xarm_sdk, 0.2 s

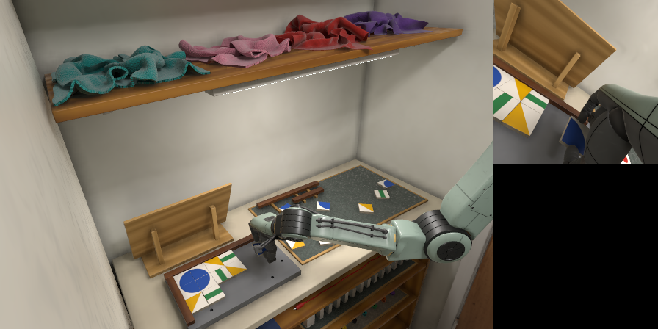R 502 440 65, 17 -1 -98, 98 -4 17, 27, tips 22 24 129, 22 88 130, 8 54 76, -14 51 68. Camera -152 783 769, 79 -38 -48, -46 -89 -6
arm.set_servo_cartesian([502.3, 439.9, 65.2, 170.0, 0.4, 87.6])
arm.set_gripper_position(201)
arm.move_thumb(21.9, 24.3, 129.4)
arm.move_index(22.1, 87.5, 130.4)
arm.move_middle(7.8, 53.8, 76.1)
arm.move_ring(-13.7, 51.0, 67.7)

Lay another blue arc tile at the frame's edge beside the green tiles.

arm.set_servo_cartesian([477.4, 499.1, 65.0, 169.6, 0.3, 90.1])
arm.set_gripper_position(87)
arm.move_thumb(22.5, 32.0, 127.6)
arm.move_index(23.2, 80.0, 128.5)
arm.move_middle(7.8, 53.8, 76.0)
arm.move_ring(-13.7, 51.0, 67.6)
